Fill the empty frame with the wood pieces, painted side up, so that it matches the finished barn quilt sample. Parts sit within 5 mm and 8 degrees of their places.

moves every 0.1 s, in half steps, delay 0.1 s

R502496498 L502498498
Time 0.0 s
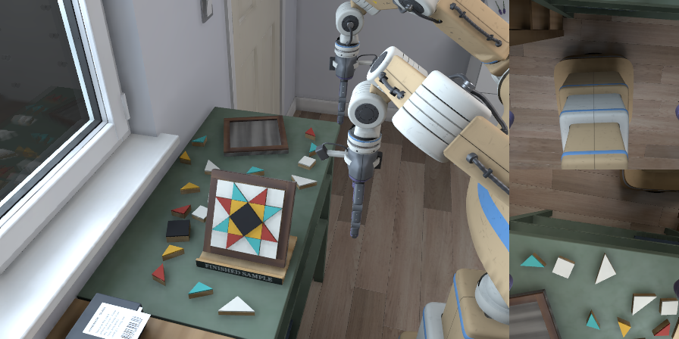C537 R555664530500600500480500402126t500426646i500574647e582573484 L547666430500600500520500598126t500575646i500426647e558582378

R504498497
R504500497500500498500
R505504495501502494500
R509508494502504490500
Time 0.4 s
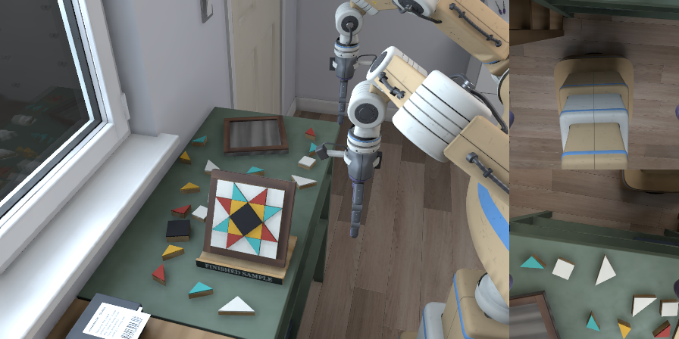C537 R556664530501600500480500402126t500426646i500574647e581573484 L547666431500600500520500598126t500575646i500426647e558582378

R513512494502504486500
R515518494501504482500
R519522495503506477500
R523524494506508473500
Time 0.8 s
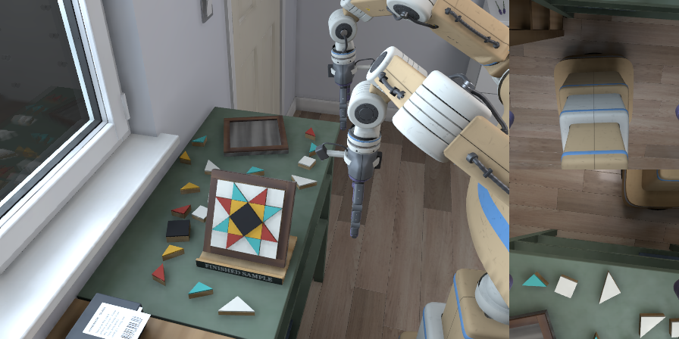C537 R559668530514599501477504403126t500426646i500574647e579576484 L547666431500600500520500598126t500575646i500426647e558582378

R525526492509508468500
R525528492511510466500
R529528493514510463500
R532528495516510461500e473562506
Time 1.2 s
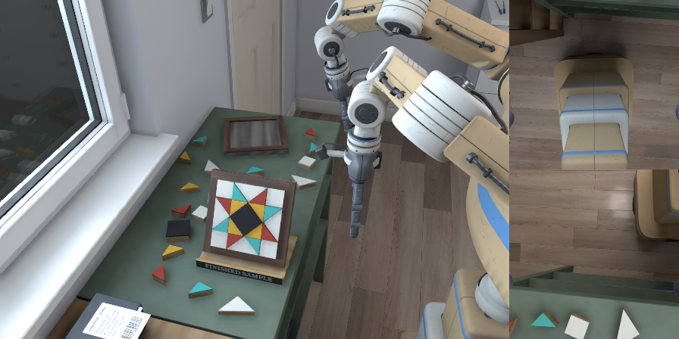C537 R564674529537593505473516405126t500426646i500574647e575583484 L547666431500600500520500598126t500575646i500426647e558582378

R532528495522510458500
R532528495527508455500
R529526493532508457500 L503498495
R527524494538506458500e483582507
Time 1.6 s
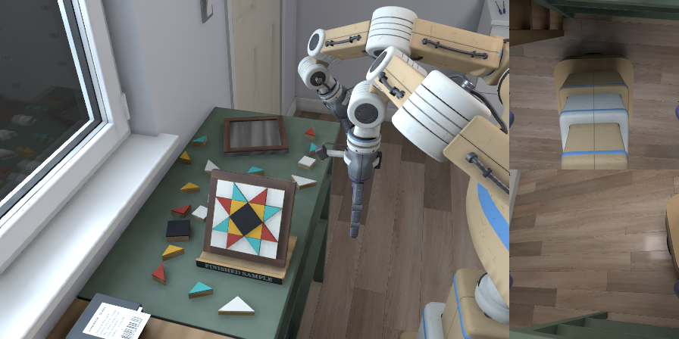C537 R571680529565574517476541412126t500426646i500574647e570597484 L547666431500600500520500598126t500575646i500426647e558582378

R526522498544502459500e486590504
R525520504553500461500e492594501
R522514513561500466500e498594502
R522506525572498470500e505598503
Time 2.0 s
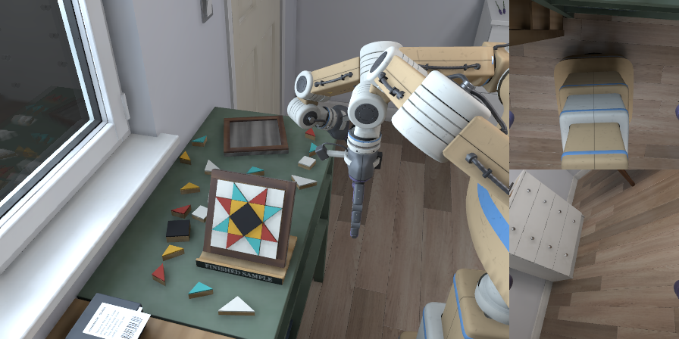C537 R576685530583542536491575434126t500426646i500574647e567614483 L547666430500600500520500598126t500575646i500426647e558582378

R523492543583500477500e513598504
R523476559591500484500e517590503
R518460566590498494500e519576503
R510448563585492501500e521566503
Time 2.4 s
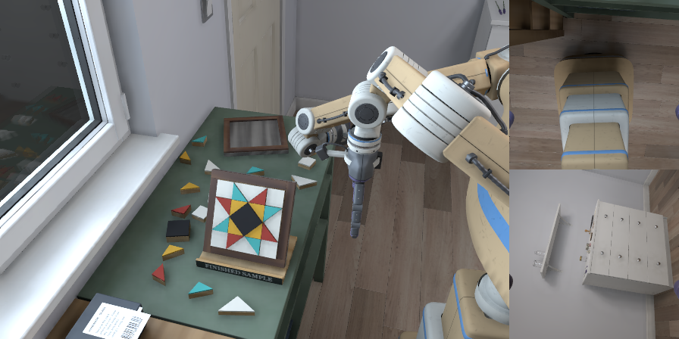C537 R581681541588501548504599490126t500426646i500574647e569634484 L547666430500600500520500598126t500575646i500426647e558582378

R503440558582486503500e521562505
R497434547576482504500e523558503
R498428539571478499500e526560500
R500424528563478490500e531560501
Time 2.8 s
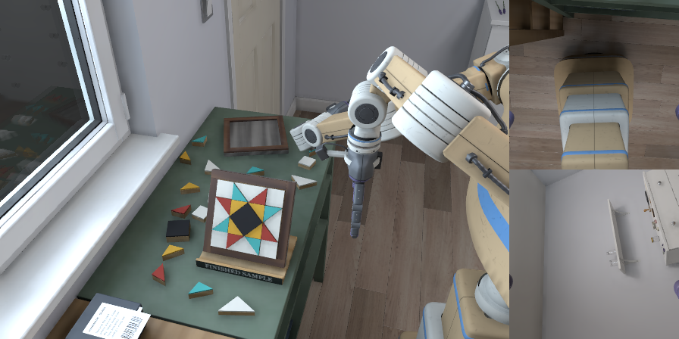C537 R580668553584475548499588548126t500426646i500574647e573646484 L547666430500600500520500598126t500575646i500426647e558582378

R503416520555482479500e533560505
R504408510550488470500e538558510
R503402493545492465500e544560507
R498398474543498463500e549558504
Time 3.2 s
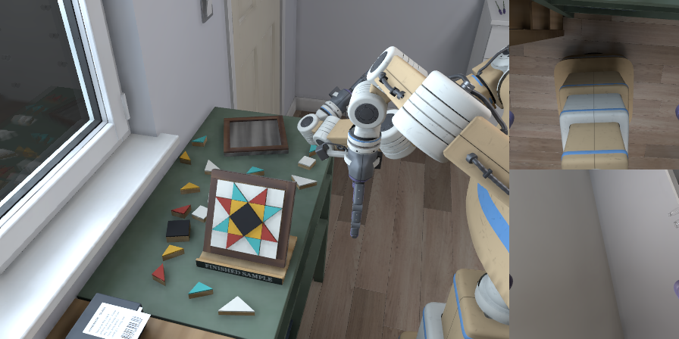C537 R580650556572444541504562578126t500426646i500574647e580658484 L547666430500600500520500598126t500575646i500426647e558582378

R488402451541500463500e552558506
R479410430541500465500
R475424415543496467500
R478438408549490464500e581562528
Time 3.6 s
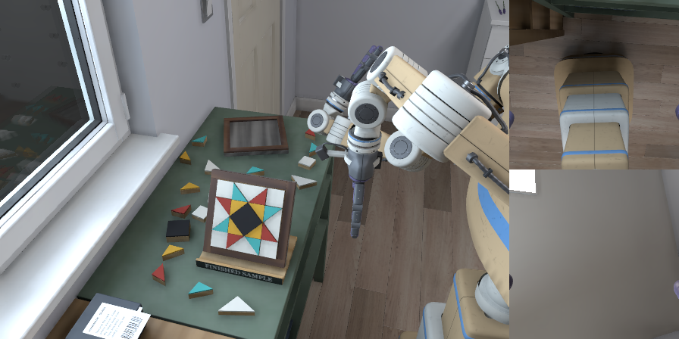C537 R577631545555419521514534593126t500426646i500574647e590670483 L547666430500600500520500598126t500575646i500426647e558582378

R485460417556480455500e611568560
R493486440560472442500e636558594
R495510466556470432500e642530615
R492524477555468425500e639502624
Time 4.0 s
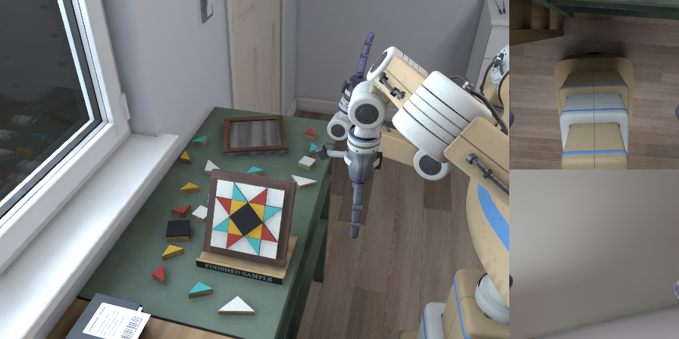C537 R573626529522403492500492600126t500426646i500574647e612683493 L547666430500600500520500598126t500575646i500426647e558582378

R489536469554466421500e631474623
R487550454556464416500e618450621
R479562432558468420500e591430613
R460576401572474428500e550416612
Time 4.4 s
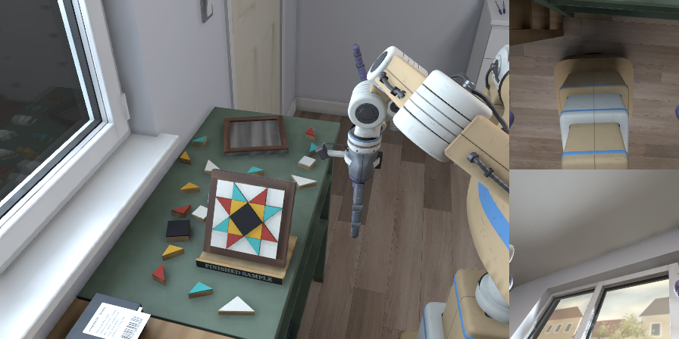C537 R569636521473415455461467586126t500426646i500574647e640680517 L547666430500600500520500598126t500575646i500426647e558582378

R438576378584484452500e493414598
R424564378591496484500e450422579
R421546395591502510500e430430560
R429532420585506527500e430436547
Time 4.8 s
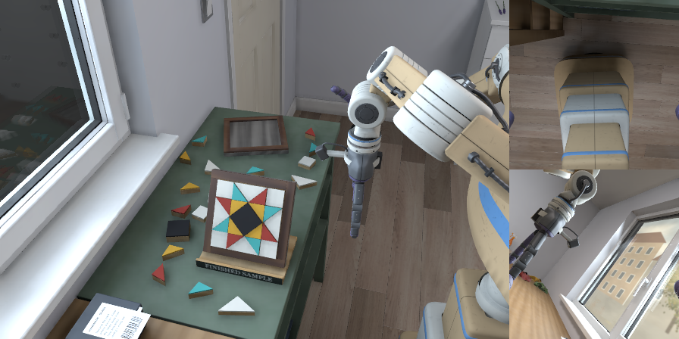C537 R555653497461462416444438555126t500426646i500574647e641664536 L547666430500600500520500598126t500575646i500426647e558582377

R436524441583506538500e435436537
R445514458578504542500e442434531
R454508475574502543500e451434526
R457502486572500545500e457434521
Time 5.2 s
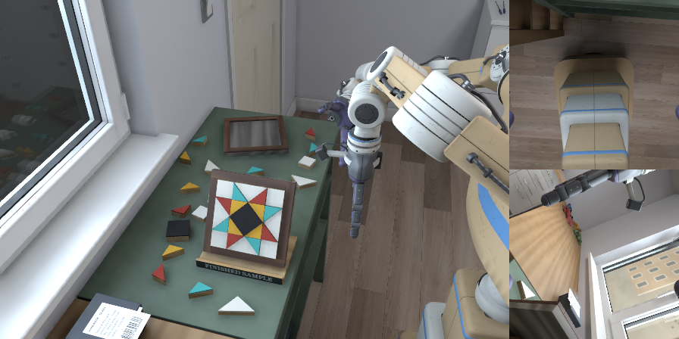C537 R541660485463502407467406511126t500426646i500574647e628652544 L547666430500600500520500598126t500575646i500426647e558582378

R461496498568498546500e464438516
R465494512568498546500e470438515
R467492523566498544500e478438514
R469490533565496542500e481438511
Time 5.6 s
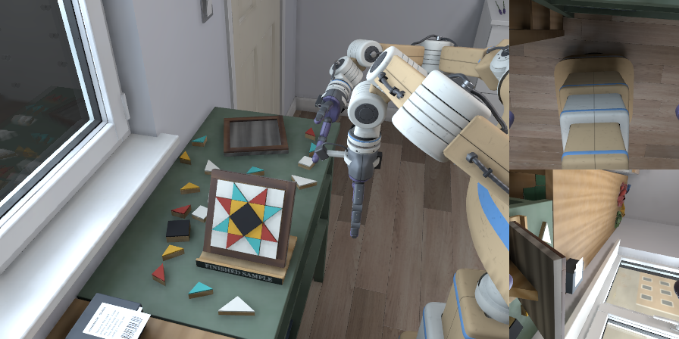C537 R533661487458533415500407464126t500426646i500574647e620639547 L547666430500600500520500598126t500575646i500426647e558582378

R470488543565496538500e485442508
R475484548562496535500e491444507
R480484554560496533500e501450506
R489488556557494528500e505454503
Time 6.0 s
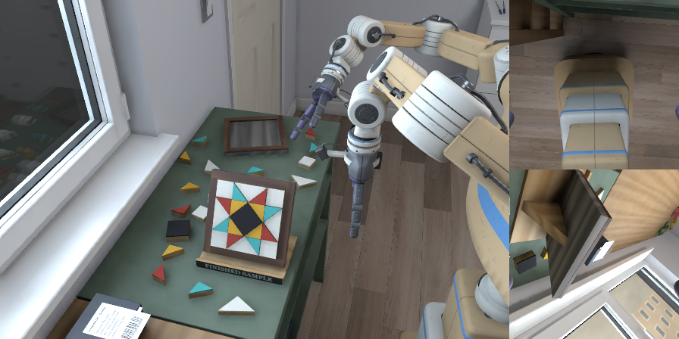C537 R526660497448555435525437427126t500426646i500574647e618626550 L547666430500600500520500598126t500575646i500426647e558582378

R498496555558492521500e501458504
R512508551557488513500e503460504
R528524548553484504500e504464501
R543538542547482493500e500472498
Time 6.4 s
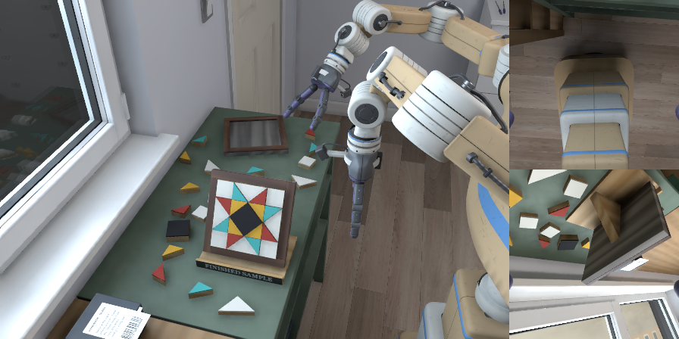C537 R526661510443570457539476411126t500426646i500574647e620617551 L547666430500600500520500598126t500575646i500426647e558582378

R555548538544480485500e498474498
R564552536539478480500e498476498
R570550534533478477500e498480498
R572546531529480475500e495480497
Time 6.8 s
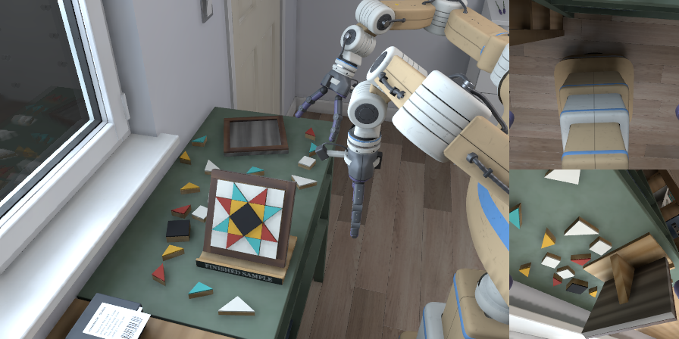C537 R539673520457586473552499414126t500426646i500574647e621611551 L547666430500600500520500598126t500575646i500426647e558582378

R572540531527480476500e495482497
R568530532523482476500e495484497
R567526530521484477500e495486497
R561520527519486479500e495486497
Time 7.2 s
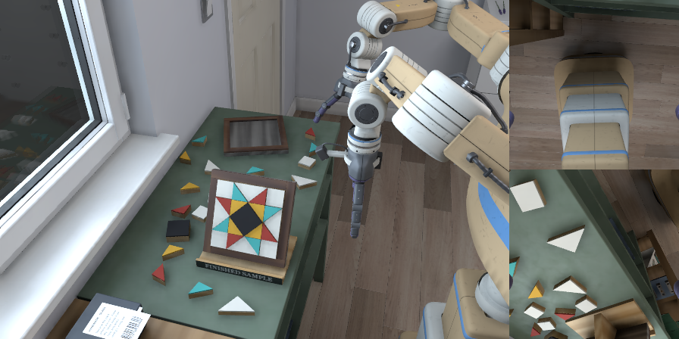C537 R554682528476596485564504423126t500426646i500574647e622607551 L547666430500600500520500598126t500575646i500426647e558582378

R557516526517486479500e493488497
R550510523513488482500e493492497
R546508521512490484500e498490498
R539504518510492486500
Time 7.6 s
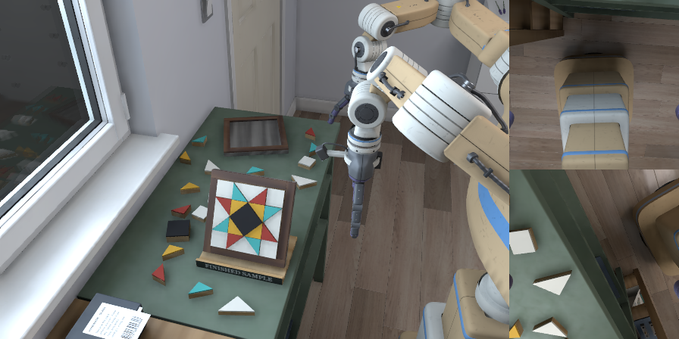C537 R566686534491599494572503430126t500426646i500574647e622605551 L547666430500600500520500598126t500575646i500426647e558582378

R532502513508492489500
R526500508505494491500
R519498505503498493500
R512498502503498495500
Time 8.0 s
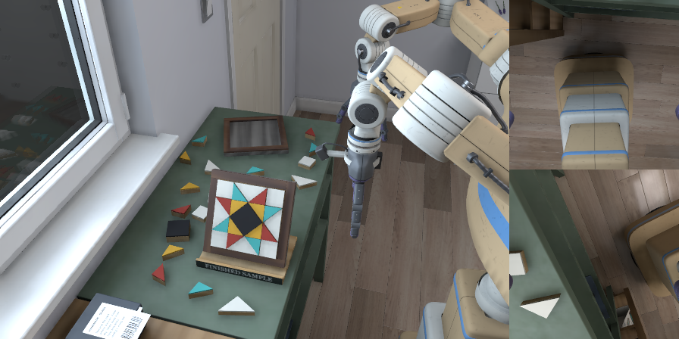C537 R573687538499600499575500434126t500426646i500574647e623604551 L547666430500600500520500598126t500575646i500426647e558582378

hold
hold
R502496498
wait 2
R503494495
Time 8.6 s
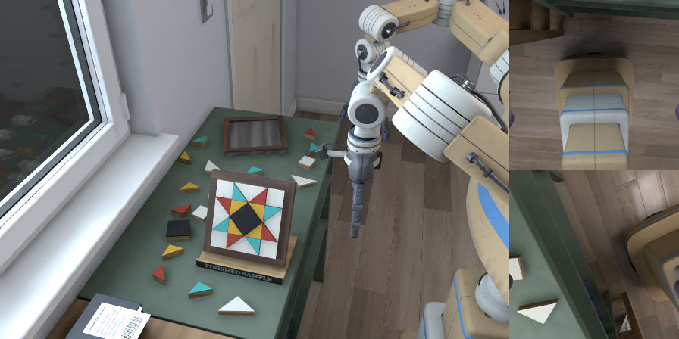C537 R574687538500600500576500434126t500426646i500574647e623604551 L547666430500600500520500598126t500575646i500426647e558582378

hold
hold
hold
B500499502
B499496509
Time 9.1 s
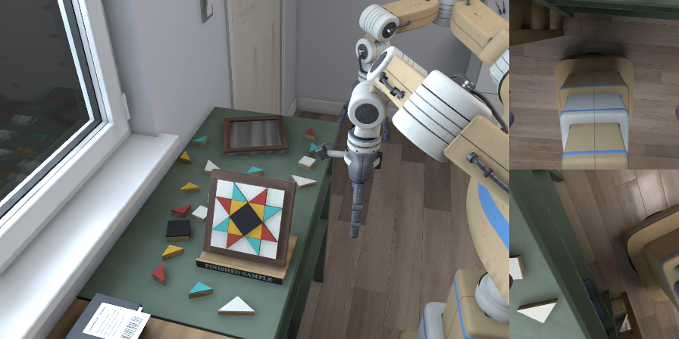C537 R574687538500600500576500434126t500426646i500574647e623604551 L547666430500600500520500598126t500575646i500426647e558582378

B498491520
B497485530
B497481539
B497477548
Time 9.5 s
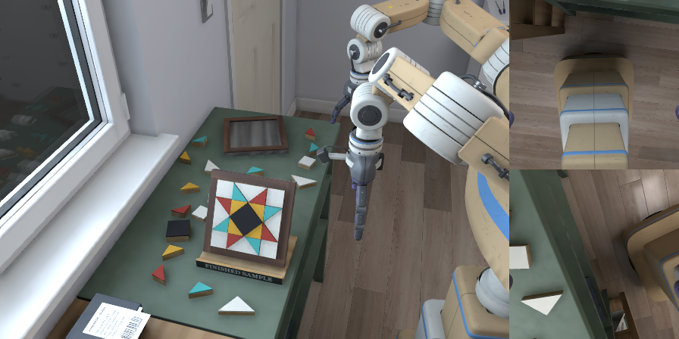C537 R565687538500600500581500441126t500426646i500574647e613604555 L548666429500600500511500599126t500575646i500426647e563582377

B496473557
B495469564
B495467570
B495464574
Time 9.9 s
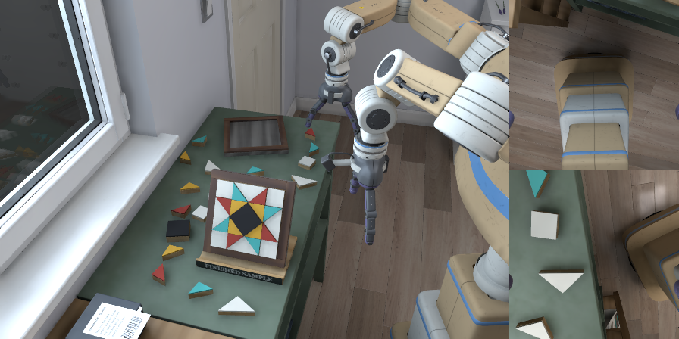C537 R549687536500600500589500455126t500426646i500574647e597604560 L550666426500600500495500600126t500575646i500426647e571582377

B495462577
B495462580
B495462581
B495461580
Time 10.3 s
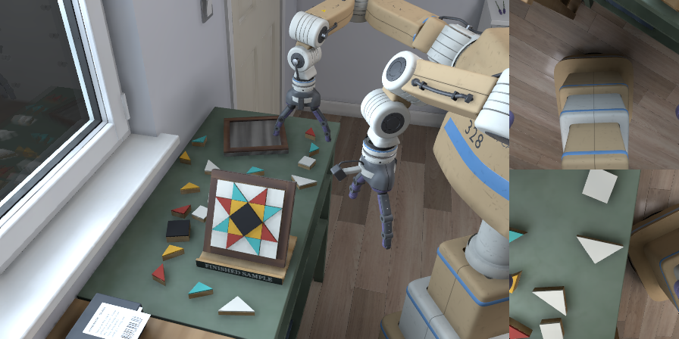C537 R526687529500600500597500477126t500426646i500574647e568604563 L553666422500600500472500596126t500575646i500426647e585582379

B495463576
B495464574
R504496499 B495468568
B495470563
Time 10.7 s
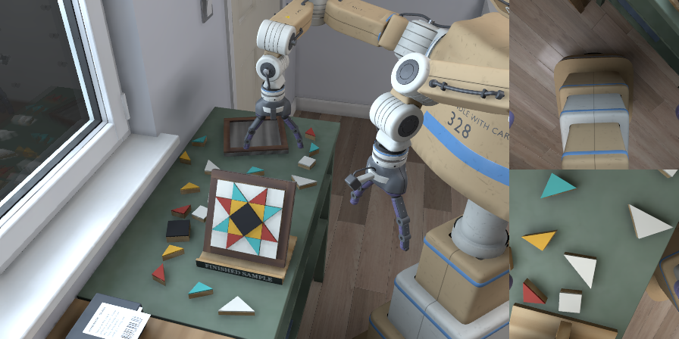C537 R507687518500600500600500500126t500426646i500574647e539604560 L557666419500600500451500587126t500575646i500426647e598582385

B496474555
B497477547
B497482538
B497487527
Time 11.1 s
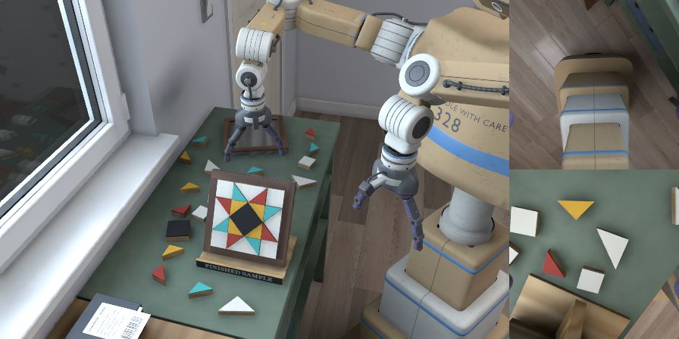C537 R495687507500600500599500516126t500426646i500574647e518604553 L560666417500600500438500578126t500575646i500426647e607582391

B498491517
B500496507
hold
hold
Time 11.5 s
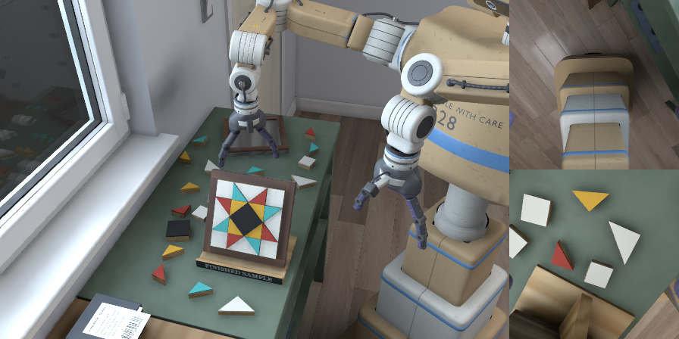C537 R492687504500600500598500520126t500426646i500574647e512604550 L561666417500600500434500575126t500575646i500426647e610582393

hold
hold
hold
hold
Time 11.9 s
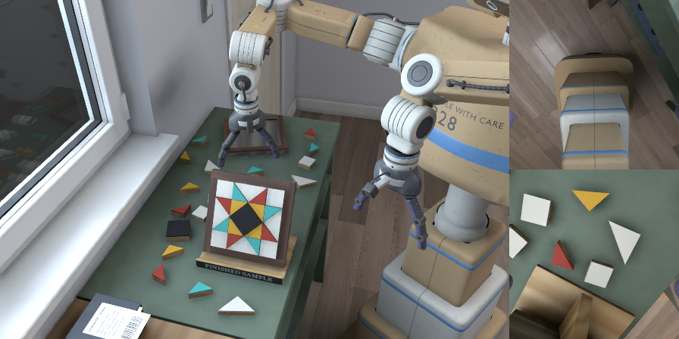C537 R492687504500600500598500520126t500426646i500574647e512604551 L561666417500600500434500575126t500575646i500426647e609582393

hold
R502474500t500512500i500488500
R496460503500502500500e503476495
R475494508500510500500t500511500i500489500e498486490
R449542512500516500500t500507499i500490499e489510480
